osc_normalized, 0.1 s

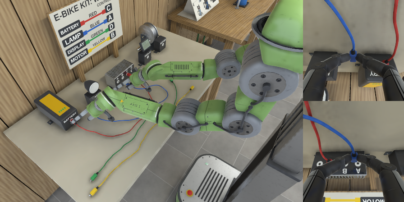R 668 57 924, 72 -2 -70, 2 100 -1, 7, tips 18 -10 146, 18 13 146, -18 104 128, -18 -103 128. L 681 316 919, 63 1 -78, -2 100 0, 7, tips 19 10 146, 18 -13 146, -18 -102 129, -18 101 130. Base. Camera 75 649 1713, 39 -53 -75, -80 -59 0

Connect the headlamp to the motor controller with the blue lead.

[0.023, 0.012, -0.011, -0.002, 0.000, 0.008, 1.00, 0.000, 0.000, 0.000, 0.000, 0.000, 0.000, 0.000, 0.000, 0.000, 0.000, 0.000, 0.000, 0.014, -0.004, -0.007, -0.001, 0.001, -0.013, 1.00, 0.000, 0.000, 0.000, 0.000, 0.000, 0.000, 0.000, 0.000, 0.000, 0.000, 0.000, 0.000, 0.000, 0.000, 0.000]
